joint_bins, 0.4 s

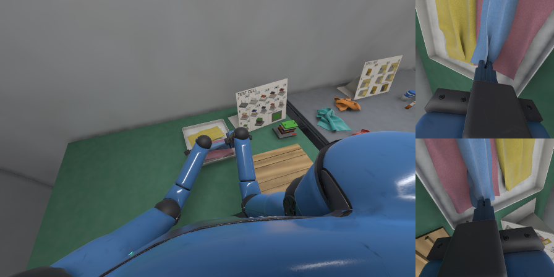R joints 13 3 107 5 -85 -102, 536 -297 873, 42 0 -91, 91 0 42, 2. L joints -41 23 79 -16 -83 -49, 545 -112 869, 42 0 -91, -91 0 -42, 4. Torso joints 697. Base. Head -17 54. Camera 100 -22 1613, 55 -17 -81, -30 -95 0

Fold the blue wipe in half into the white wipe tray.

125 146 123 127 115 132 0 135 141 124 130 121 119 15 128 128 128 128 128 128
